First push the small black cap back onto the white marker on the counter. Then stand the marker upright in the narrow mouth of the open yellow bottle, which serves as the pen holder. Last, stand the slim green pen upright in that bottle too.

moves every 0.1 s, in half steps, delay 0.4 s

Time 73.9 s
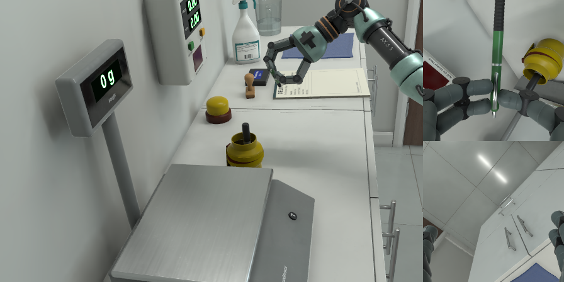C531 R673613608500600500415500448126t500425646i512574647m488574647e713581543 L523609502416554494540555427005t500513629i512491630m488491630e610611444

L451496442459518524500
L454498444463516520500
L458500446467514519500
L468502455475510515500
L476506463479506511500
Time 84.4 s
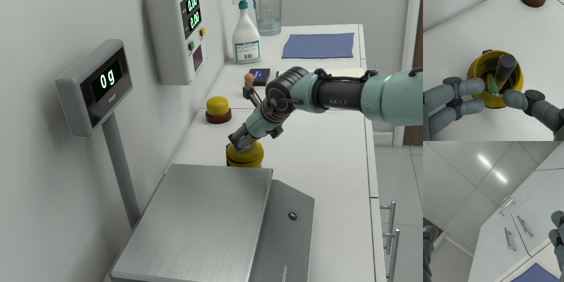C531 R673613607500600500415500448126t500425646i512574647m488574647e713581543 L507637471465576554583497556018t500518630i512483631m488483631e582572384

Lt500495500i500504500m500505500
Li500505500
Lt500495500i500505500m500506500
Lt500496500i500505500m500506500
Lt500497500i500505500m500506500
Lt500502500i500501500m500506500
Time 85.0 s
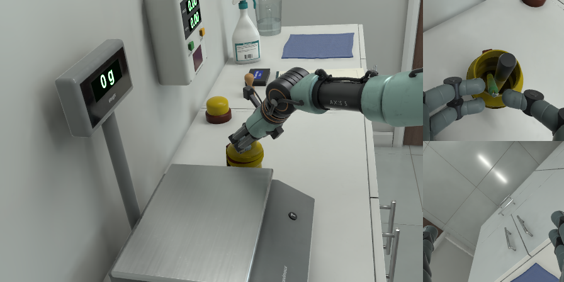C531 R673613607500600500415500448126t500425646i512574647m488574647e712581543 L507637471465576554583498556014t500516630i512485631m488485631e582572384

Lt500500499i500501499m500501499
Lt500498498i500503498m500501498
Li500502498
Lt500497499i500503499
hold
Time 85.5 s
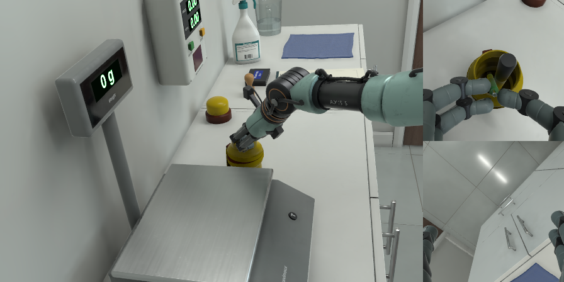C531 R673613607500600500415500448126t500425646i512574647m488574647e712581543 L507637471465576554583498556005t500513630i512489632m488493631e582572384

Li500503499
hold
Li500504498m500501500
hold
hold
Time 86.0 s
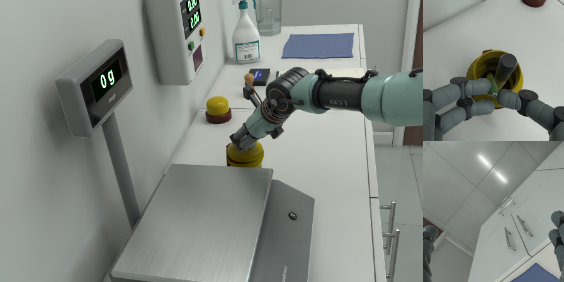C531 R673613607500600500415500448126t500425646i512574647m488574647e713581543 L507637471465576554583498556003t500512629i512489631m488494629e582572384

L504498498
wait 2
L502494496
L502488494
L504480494500496498500
L506476494498490494500
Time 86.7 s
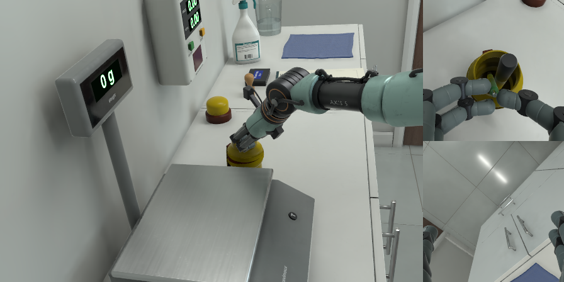C531 R673613607500600500415500448126t500425646i512574647m488574647e712581543 L507637471465576554583498556003t500512629i512489631m488495629e582572384

L506472494496486490500
L506468496497480486500
L502468498495476484500
L500472500493474482500
L498478502493472478500
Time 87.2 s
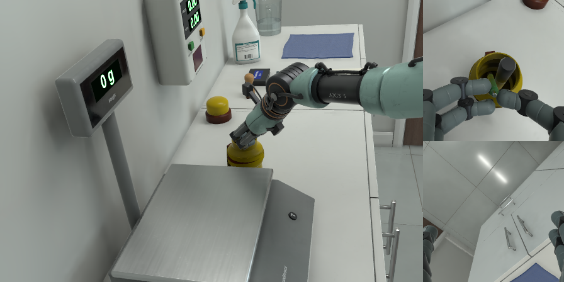C531 R673613607500600500415500448126t500425646i512574647m488574647e712581543 L507634470465577553581496559003t500512629i512489631m488495629e581568383

L494482504493470478500
L492486506493468478500
L492490508493468478500
L492494510493470478500
L492496510493470480500
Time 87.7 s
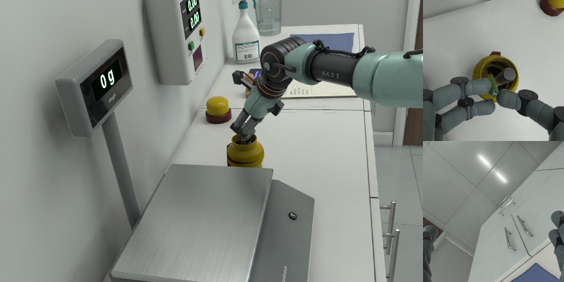C531 R673613607500600500415500448126t500425646i512574647m488574647e713581543 L506627470468585541564488576003t500512629i512489631m488495629e579571388

L492498508493470480500
L492500508493470480500
L492504508493474482500
L492506508493476482500t500499500
L494508506495478484500
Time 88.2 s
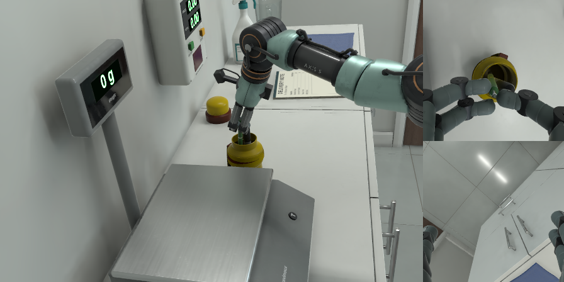C531 R673613608500600500415500448126t500425646i512574647m488574647e712581543 L503626472477593527536482592003t500512629i512489631m488495629e578582406

L496508506497480488500
L500504502496488494500
hold
hold
L502502496502498498500
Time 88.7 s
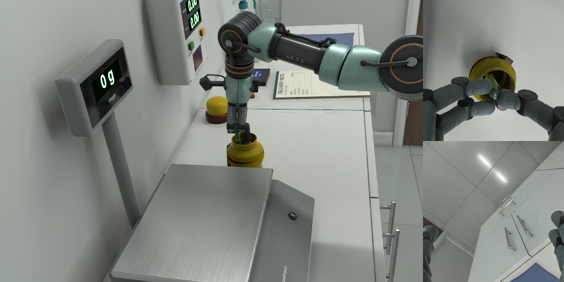C531 R673613608500600500415500448126t500425646i512574647m488574647e713581543 L500628474490598517509483598002t500511629i512490631m488495629e576580426

L498506496502496494500
L498508498502496492500
L500508500500496492500
L502508498500496496500
L504504496
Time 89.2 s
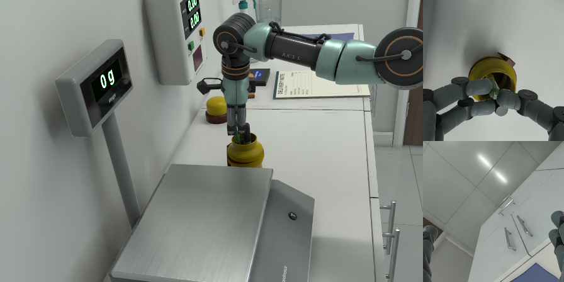C531 R673612607500600500415500448126t500425646i512574647m488574647e713581543 L500629474493598516502484599002t500511629i512490631m488495629e576578430

L504502494
hold
hold
hold
hold
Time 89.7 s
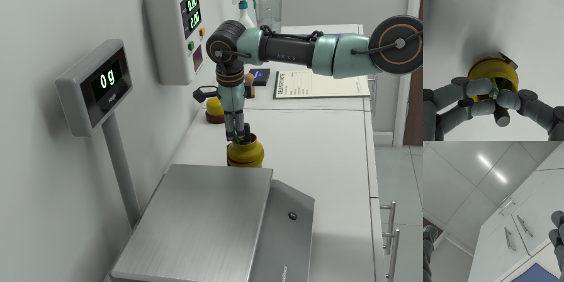C531 R673613608500600500415500448126t500425646i512574647m488574647e713581543 L499632474497599517498483599002t500511629i512490631m488495629e575574434

hold
hold
L506496498
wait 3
Li500501500
Lt500501500i500499500m500499500
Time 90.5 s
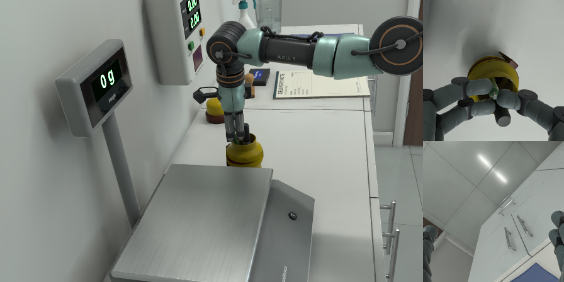C531 R673612607500600500415500448126t500425646i512574647m488574647e713581543 L499633474497599517498483599002t500511629i512490631m488495629e575574434

Lt500503500i500498500m500497500
Lt500504500i500496500m500496500
Lt500505500i500495500m500495500
Lt500511500i500489500m500486501
Lt500514500i500485500m500484501
Lm500484501
hold
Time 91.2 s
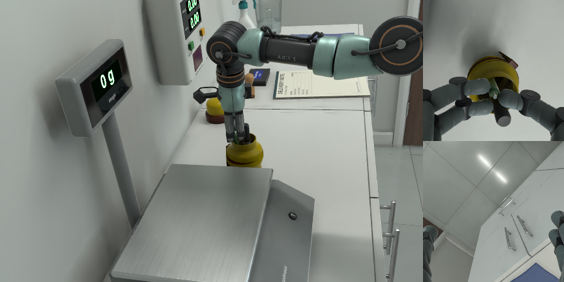C531 R673613607500600500415500448126t500425646i512574647m488574647e713581543 L499633474497599517498483599008t500515629i512487631m488492629e575574434

hold
hold
hold
hold
hold
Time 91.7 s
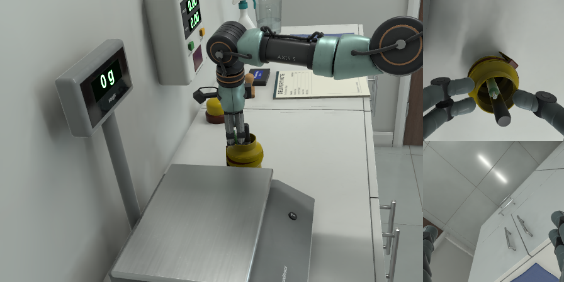C531 R673613607500600500415500448126t500425646i512574647m488574647e713581543 L499633474497599517498483599039t500529629i512472631m488473631e575574434

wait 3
L504494500
L504482498
L504466496
L510450492
L520442491500500502500
L533454487502500506500
L541472486503500512500
